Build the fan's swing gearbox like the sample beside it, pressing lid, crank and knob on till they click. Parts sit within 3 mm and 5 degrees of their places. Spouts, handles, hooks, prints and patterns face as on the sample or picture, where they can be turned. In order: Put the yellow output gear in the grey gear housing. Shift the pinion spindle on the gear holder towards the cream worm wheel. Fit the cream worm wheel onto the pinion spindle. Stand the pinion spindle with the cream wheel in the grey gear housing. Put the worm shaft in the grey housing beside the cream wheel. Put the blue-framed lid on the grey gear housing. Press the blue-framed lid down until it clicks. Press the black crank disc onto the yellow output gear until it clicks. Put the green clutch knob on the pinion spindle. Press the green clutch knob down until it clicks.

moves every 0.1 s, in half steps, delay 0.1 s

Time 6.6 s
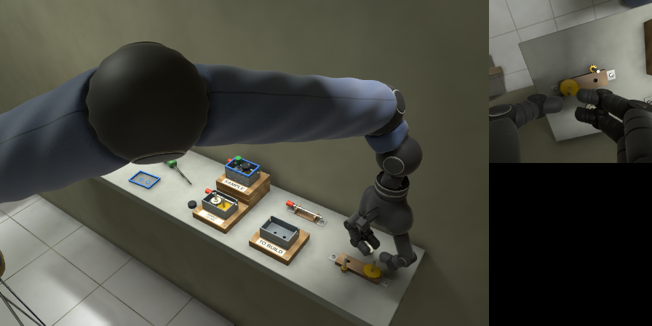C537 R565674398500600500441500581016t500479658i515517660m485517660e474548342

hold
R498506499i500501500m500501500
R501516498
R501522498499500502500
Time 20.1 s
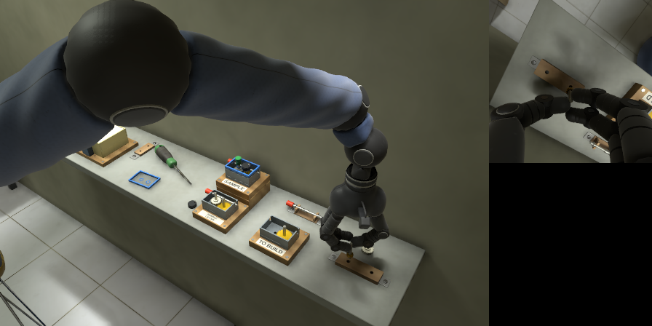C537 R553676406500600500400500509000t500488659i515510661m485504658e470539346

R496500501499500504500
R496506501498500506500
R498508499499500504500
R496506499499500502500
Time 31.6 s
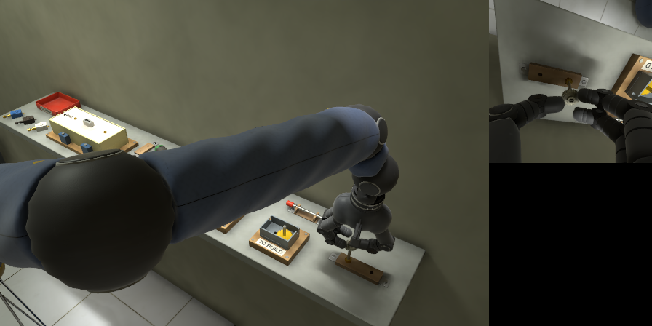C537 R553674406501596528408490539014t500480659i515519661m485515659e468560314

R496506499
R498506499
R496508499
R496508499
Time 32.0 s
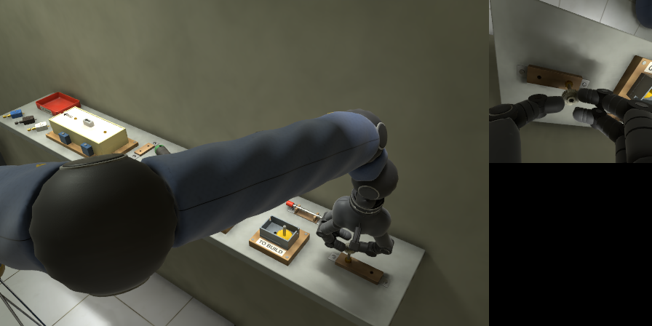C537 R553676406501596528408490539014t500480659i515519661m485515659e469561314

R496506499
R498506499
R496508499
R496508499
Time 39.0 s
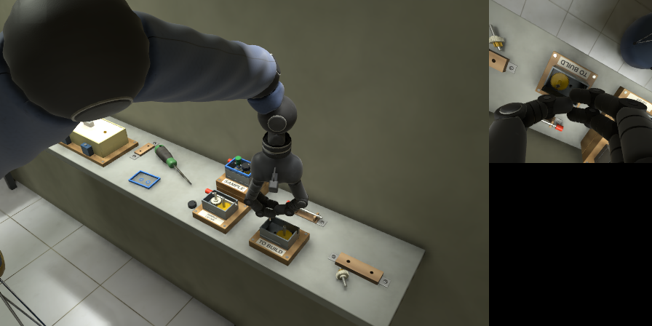C537 R512667424499600500402499518000t500492658i515508659m485506659e463532337

hold
hold
hold
Rt500496504i500504504m500503503
Rt500479515i500523516m500522516
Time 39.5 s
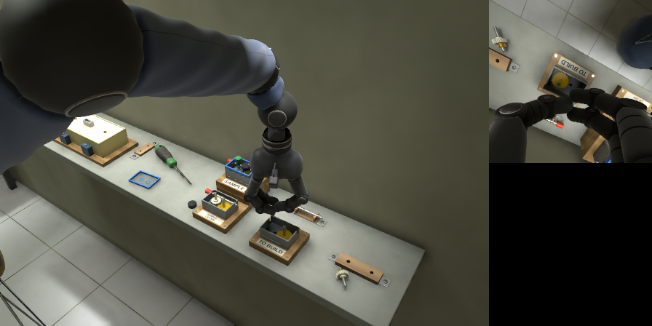C537 R512665424499600500402499518000t500492658i515508659m485506659e462531337

Rt500451523i500550523m500551523
Rt500429515i500565515m500565517
Rt500442504i500554503m500560503
Ri500532496m500538495
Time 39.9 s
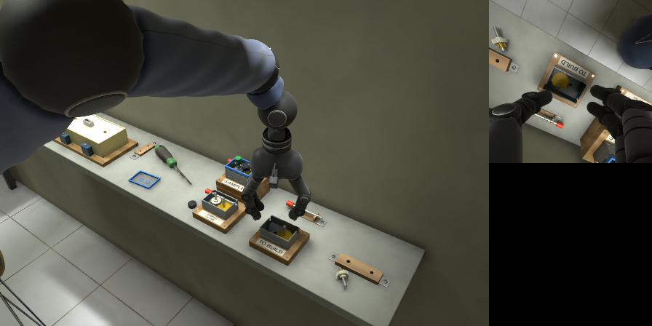C537 R512665424499600500402499518085t500445682i515554683m485552683e462531337

Rt500487496i500516496
Rt500493498i500510498m500508498
Rt500498499m500503499
Rt500498499i500501499m500500499
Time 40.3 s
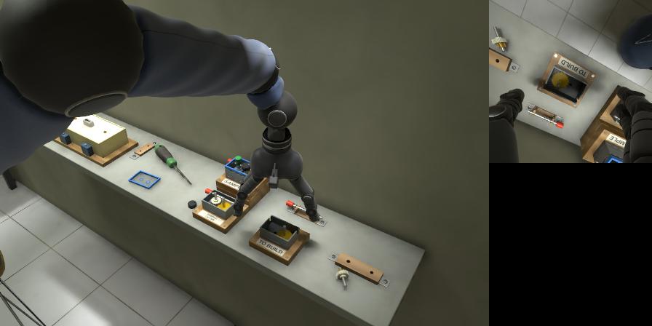C537 R512665424499600500402499518152t500411677i515588679m485589678e462531337

R504498493497508503500t500509499i500489500m500490500
R515502481494522509500t500511499i500488500m500488500
R526506472490536516500t500511500i500489500m500488500
R532508465486548521500t500509500i500489500m500489500
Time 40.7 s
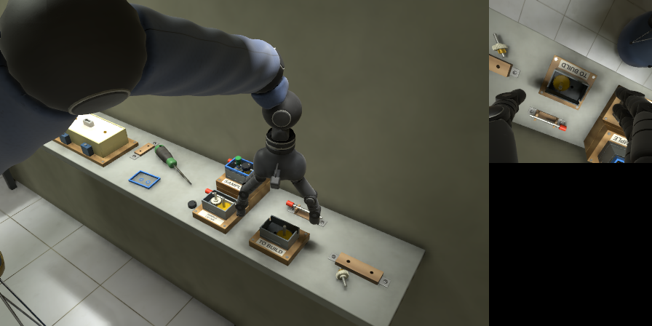C537 R514665422496600498403497526141t500417677i515581679m485581678e463532339

R533506461487554525500t500507500i500489500m500489500
R531506463488556528500t500505500i500489500m500489500
R528506464490556528500t500506500i500489500m500489500
R528506466492556529500t500507500i500489500m500489500
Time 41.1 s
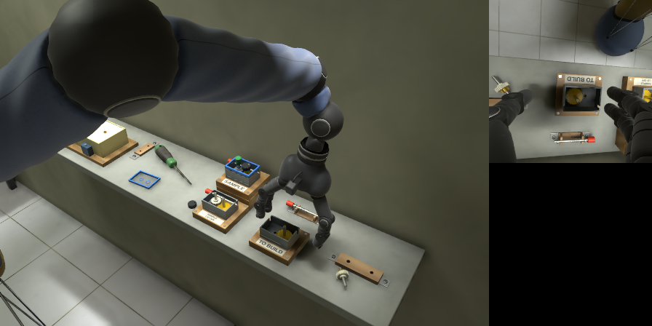C537 R521667414475597495423484561118t500427677i515568678m485568678e469537345

R526506465494556529500t500508500i500489500m500489500e532546519
R524508465499556529500t500508500i500489500m500489500e525538515
R523506467500556529500t500509500i500489500m500488500e523546500
R522506464505556528500t500509500i500489500m500488500e524554481
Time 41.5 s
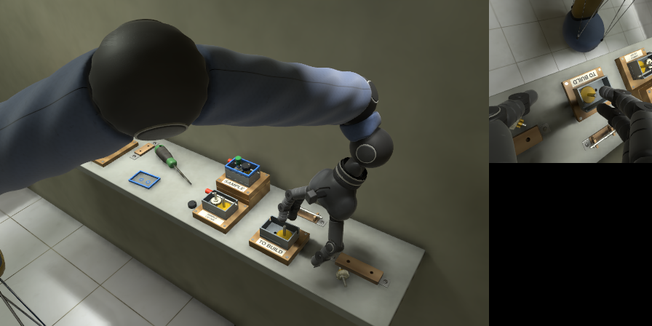C537 R527669407454589507460473588096t500436677i515554678m485554678e474545347

R524506465507556529500t500509500i500488500m500488500e517560459
R522506464509556527500t500509500i500488500m500488500
R519506468512552524500t500509500i500488500m500488500
R515506469511544522500t500511500i500487500m500488500e501582419
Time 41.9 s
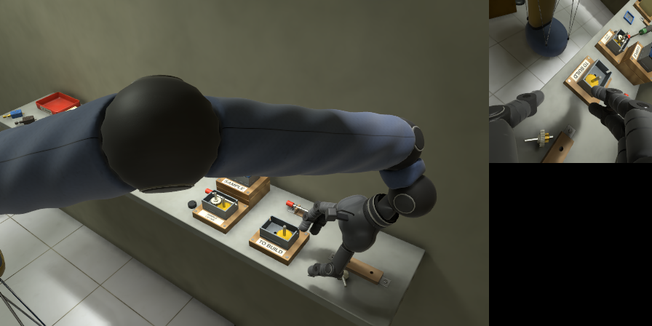C537 R533671401444577532507465594071t500447677i515541679m485540678e477558336

R514504473511540520500t500512500i500487500m500487500e495576426
R507500483509528513500t500512500i500487500m500487500
R501500490505516505500t500513500i500488500m500488500
R499496498503508503500t500513499i500494499m500494499
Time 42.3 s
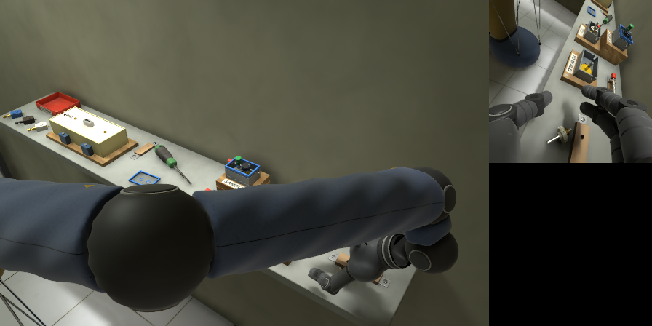C537 R536672396447566554538462584042t500461677i515525679m485525678e475575317

R499498498501506502500t500513499i500495499m500496499
R498500493501506502500t500513500m500498500
R498498493503506503500t500501499i500496499m500497499
R498498493503506503500t500501500i500499500m500499500
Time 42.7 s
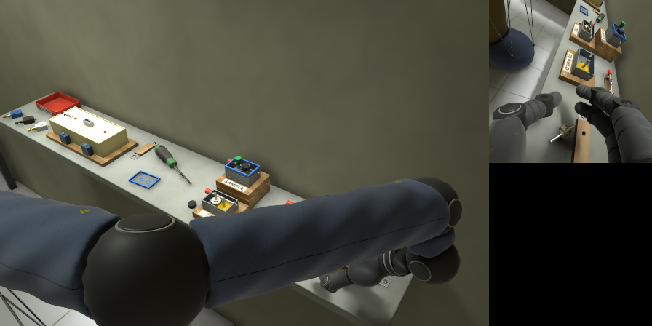C537 R537673395449564558544461581019t500477677i515518678m485518678e474580313

R497498495502506501500t500502500
R497496495502508501500t500507499i500498500m500497500
R498496493503508503500t500501500i500501500m500500501
R496498493503506503500t500501500i500499500m500499500
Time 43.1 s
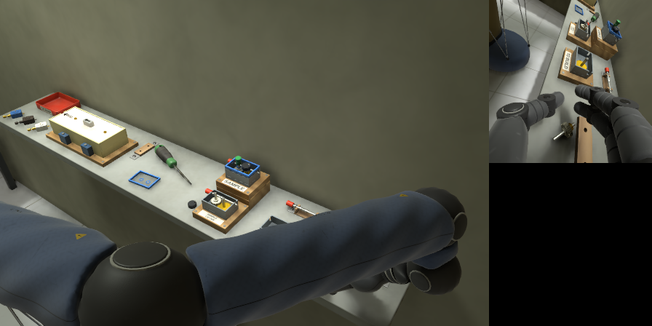C537 R538673394451562562548460578014t500480676i515516678m485516678e473586308

R495498495501506502500i500502500m500502500
R495498495501508502500t500501501m500501500
R496496491501508502500
R494498490503506503500t500501500e498518491
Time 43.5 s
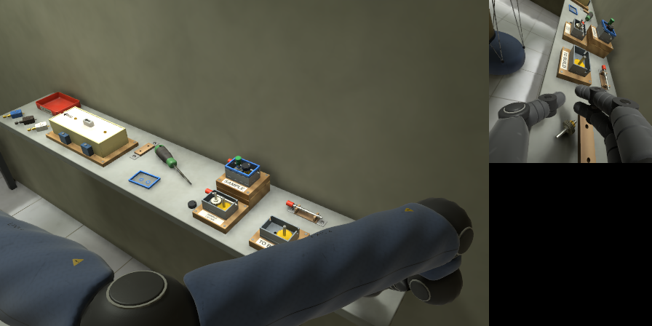C537 R539673393453559565553460575013t500481676i515517678m485517678e472593305

R493496494503506503500e498518491
R490498497501506502500e498522493
R492498498501506502500e498516493
R490498497502506501500e492506492
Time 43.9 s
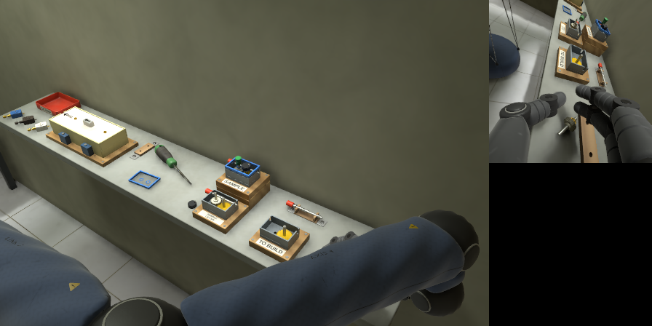C537 R540673392455557569558460571013t500482677i515517678m485517678e471598302

R491496495502504501500e495504488
R491498495502506501500e492508492
R493500496502506501500e494514492
R495498497504506501500e494510492
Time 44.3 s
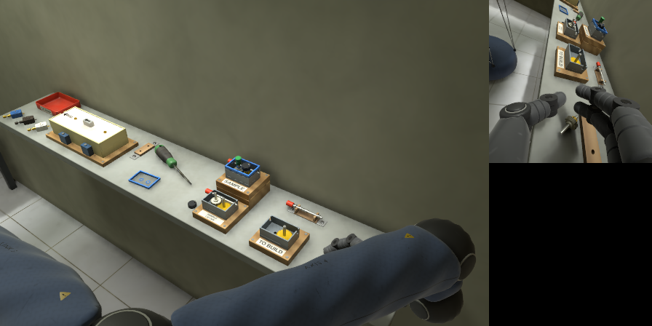C537 R540673392456556571561460569013t500482676i515517678m485517678e469598299

R496500499502506501500
R496498499502506501500
R497498497502506501500
R495498495502506501500
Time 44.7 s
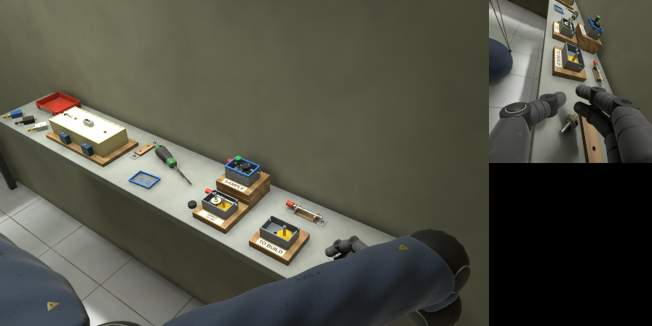C537 R540674391459554573564459565013t500482676i515517678m485517678e467598295

R495498495502506501500
R497498495503506503500
R497498495
R499498496502504501500
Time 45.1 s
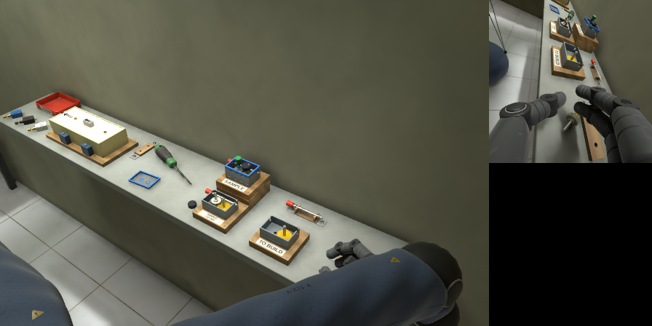C537 R541674390461552576567459562013t500482676i515517678m485517678e464597292

R499498498502506501500e492496490
R497496497502506501500e492498490
R495498495502506501500
R499498498504506501500
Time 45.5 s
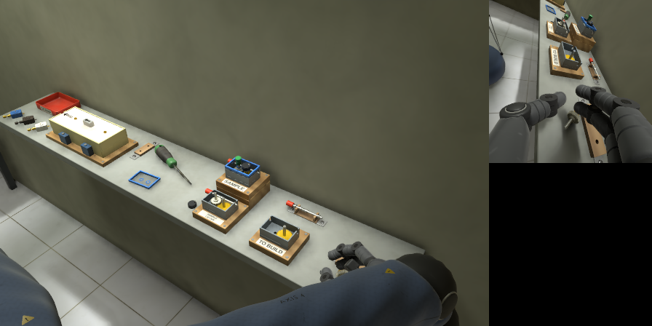C537 R541674390463551578570459559013t500482676i515517678m485517678e462596289

R499498496501506502500
R499498496501506502500
R499498496502506501500
R497496495502506501500
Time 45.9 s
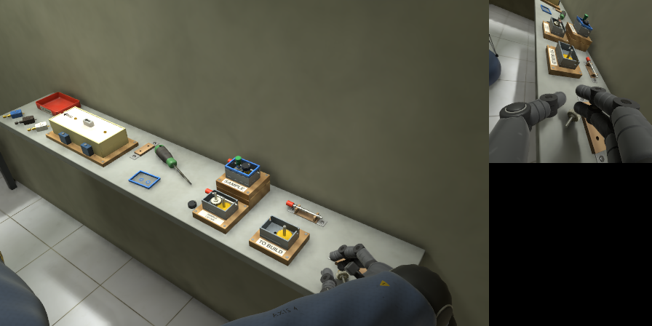C537 R542674389466549580573460556013t500482676i515517678m485517678e459597286

R500496494504508501500
R503500490508512502500e481510478
R506502485507516504500e477510471
R507502483507518504500e474518472
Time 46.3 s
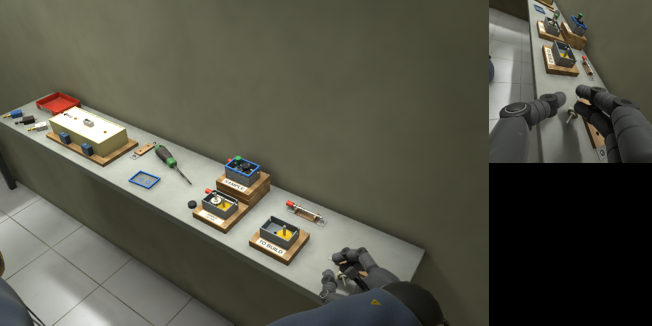C537 R543674388470546584576459550013t500482676i515517678m485517678e455598281

R506500485509518505500e474524472
R506500485509518505500e474524472
R506504485509518505500e476526475
R506512487510520503500e474530474
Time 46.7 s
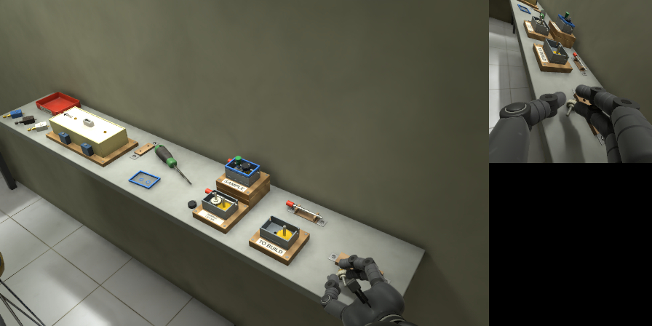C537 R545675385480540589583460537013t500482676i515517678m485517678e449601275

R504520485510520503500e475532479
R501514490508512502500e488530484
R499504498
R498498499500502500500
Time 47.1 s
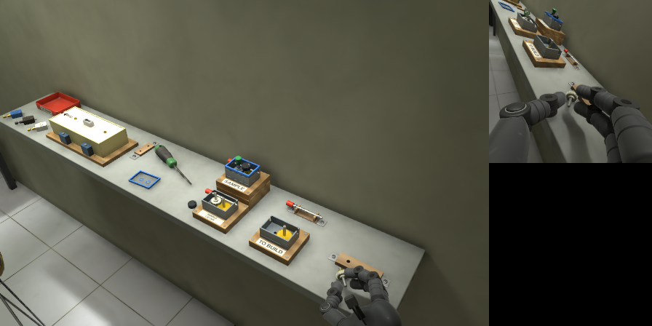C537 R547679382489534593588460525013t500482676i515517678m485517678e444606270

hold
R498496501
R502504509
R506512516
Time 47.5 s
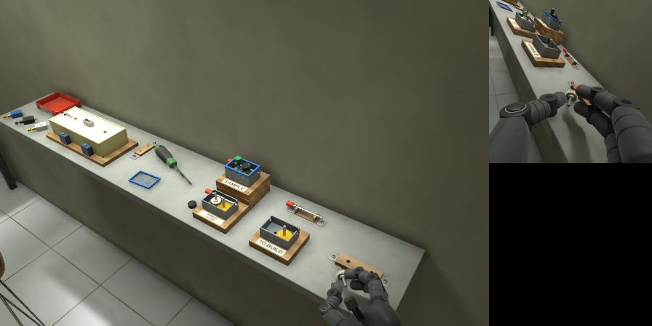C537 R547679382490534594588460524013t500482676i515517678m485517678e443607269

R506516518
R502516517
R497508512
hold
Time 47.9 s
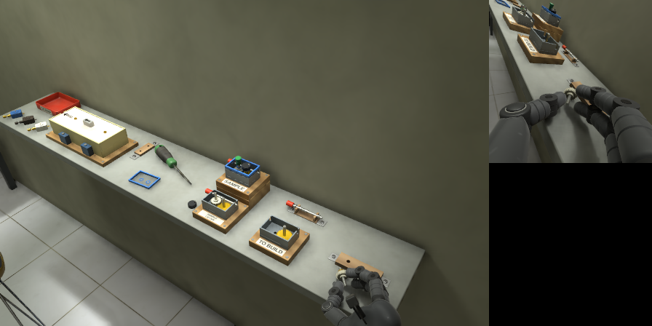C537 R548683386490534594588460524013t500482676i515517678m485517678e446609272

R496496499
hold
hold
R497500503
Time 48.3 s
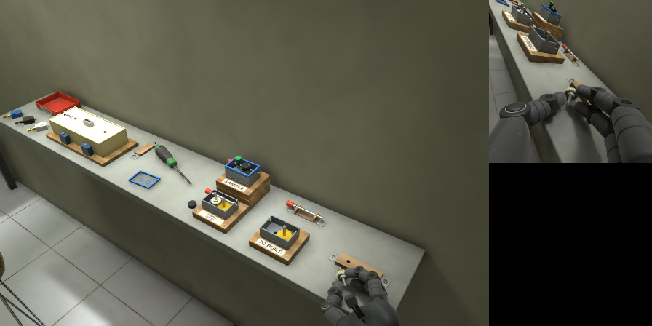C537 R548683386490534594588460524013t500482676i515517678m485517678e446609272

R496502507
R494502509
R494502507
hold
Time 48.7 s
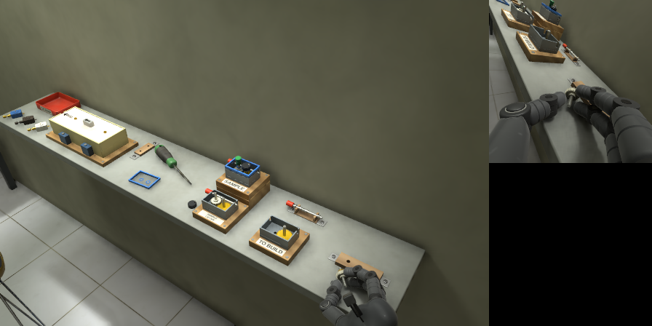C537 R548685388490534594588460524013t500482676i515517678m485517678e446609272

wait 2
R499496498t500503500i500497500m500496500
Rt500504500i500496500m500495500
Rt500504500m500495500
Rt500504500i500496500m500495500
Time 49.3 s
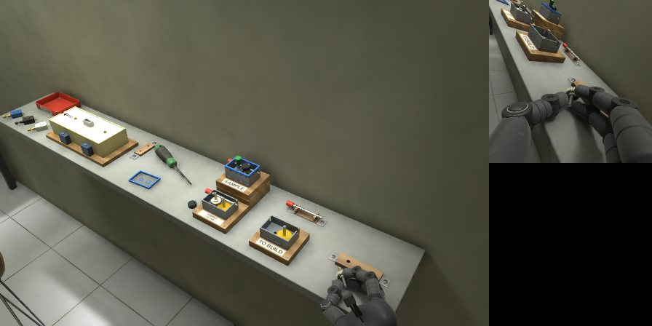C537 R548685388490534594588460524007t500485676i515515678m485513678e447609272

Rt500504500i500496500m500495500
Rt500504500i500496500m500495499
Rt500504500i500496500m500495499
Rt500499500i500496500m500498499
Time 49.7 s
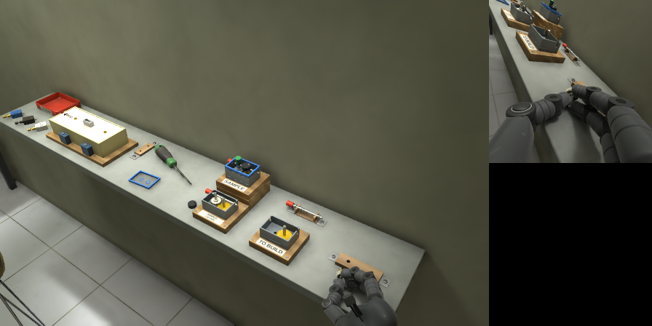C537 R548685388490534594588460524000t500489677i515510678m485511679e447609272

Rt500502498i500499499m500496498
Rt500508496i500496498m500492496
Rt500513494i500493496m500488495
Rm500487495
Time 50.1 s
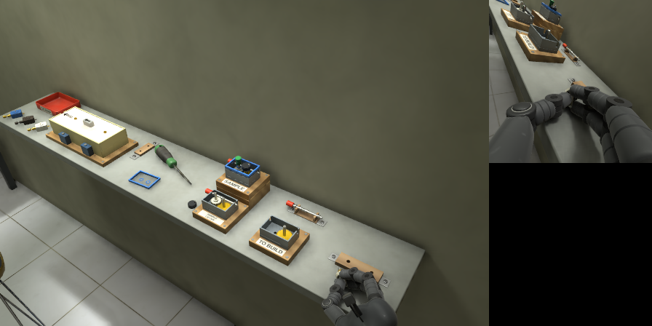C537 R548685388490534594588460524000t500491675i515507676m485511678e447609272

Rt500509496
hold
R498490499m500486494
R498478499
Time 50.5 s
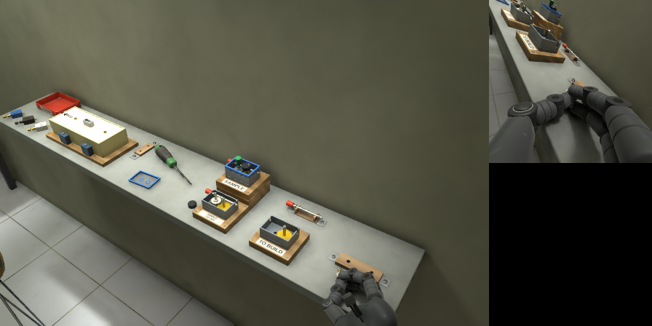C537 R548685388490534594588460524000t500493675i515505675m485510679e447609272

R498470501t500507497i500497499m500488495
R496468501t500503499i500501500m500491496
R496474499t500501500i500502501m500492497
R498486499
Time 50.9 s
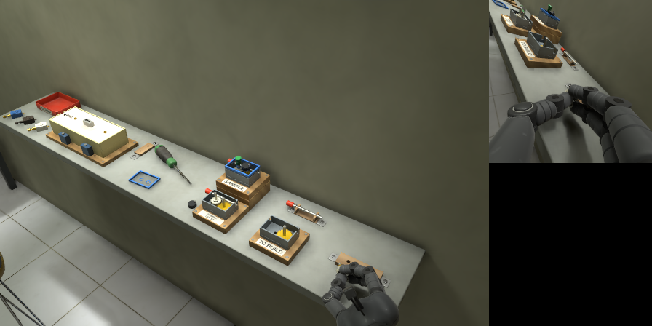C537 R548679388490534594588460524000t500492675i515506676m485510679e445608271

Rm500493497
Rt500503499
hold
hold
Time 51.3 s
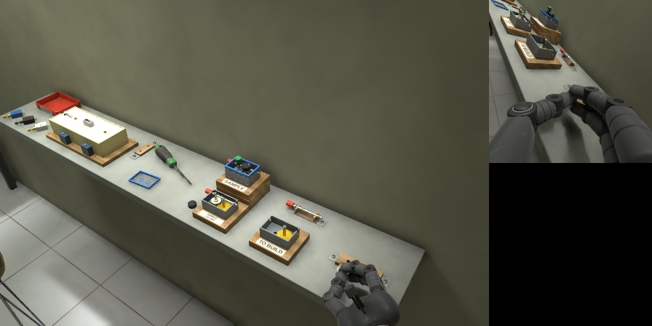C537 R548679388490534593588460524000t500491676i515507676m485510678e445608271

hold
R496494499
hold
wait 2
R488478499493500496500
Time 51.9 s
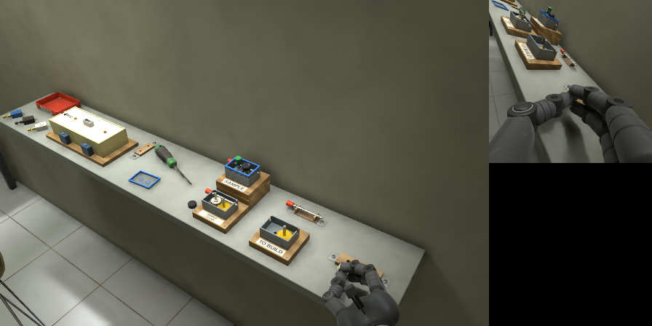C537 R548679388490534593588460524000t500491676i515507676m485510678e445608271

R480458499483498493500
R471444500475498491500t500504498i500499500m500493497e489452493
R466440503470498490500e490450497
R460440510466498489500t500506497i500498499m500492496
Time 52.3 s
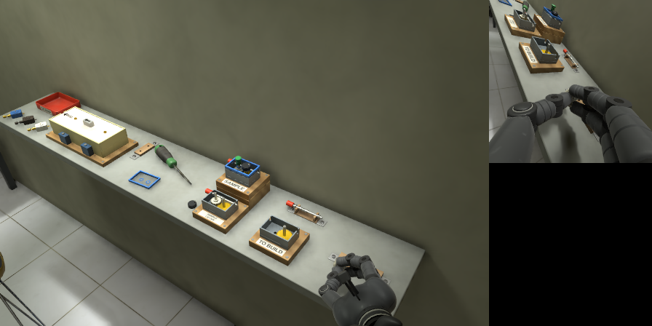C537 R544672388491544589587459529000t500491676i515507676m485510678e442600269

R456446519459496489500t500507497i500497499m500491496
R451454528457496491500t500508497m500490496
R449464536455496490500t500509496i500496498m500488495
R450474540455496490500t500510496i500496498
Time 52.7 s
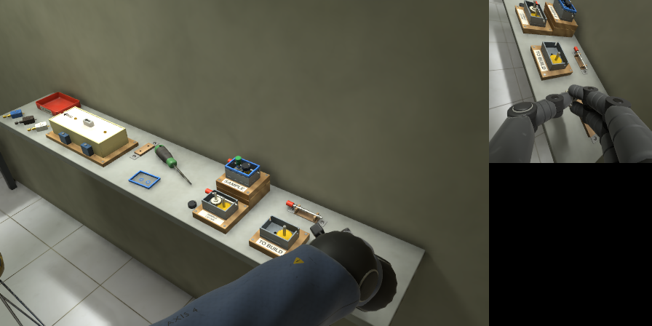C537 R535662391495568573583462541000t500491675i515505676m485510678e441588270

R451484545455496492500m500487494
R454490548456496492500i500496498
R454494550456496492500m500486494
R460496541464496495500
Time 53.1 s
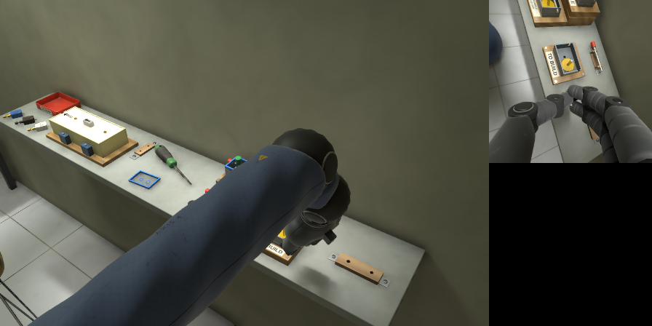C537 R525659399500588547579472554000t500492675i515505676m485510678e449583278

R475498524478498498500
R486498513487500501500
R490496508492500500500t500507497i500497499m500488495
R490498508492500500500t500506497i500498499m500489495e519508522
